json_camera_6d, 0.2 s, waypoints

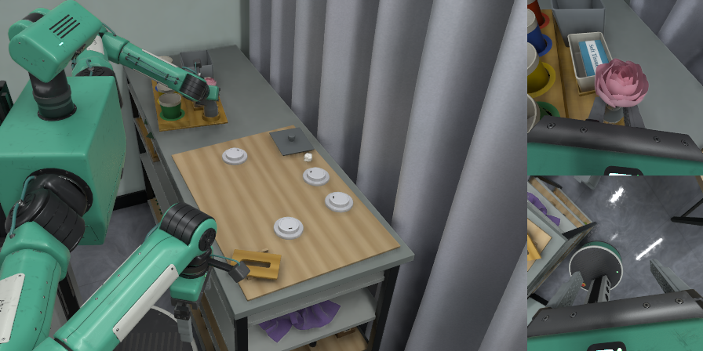R -126 249 997, -2 78 63, -19 61 -77, 110. L -194 -286 1921, 15 -1 99, 98 13 -15, 25. Base. Camera 1080, 1 -78 -63
{"right": {"position": [-0.126, 0.249, 0.997], "rotation": [0.982, 0.132, -0.136, -0.189, 0.613, -0.767], "gripper": 0.110}, "left": {"position": [-0.194, -0.286, 1.921], "rotation": [0.123, -0.992, -0.030, 0.980, 0.126, -0.152], "gripper": 0.025}, "base": [0.000, 0.000, 0.000]}

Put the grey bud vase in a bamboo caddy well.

{"right": {"position": [-0.126, 0.249, 0.997], "rotation": [0.982, 0.132, -0.136, -0.189, 0.613, -0.768], "gripper": 0.110}, "left": {"position": [-0.195, -0.280, 1.925], "rotation": [0.121, -0.992, -0.029, 0.980, 0.125, -0.153], "gripper": 0.014}, "base": [0.000, 0.000, 0.000]}
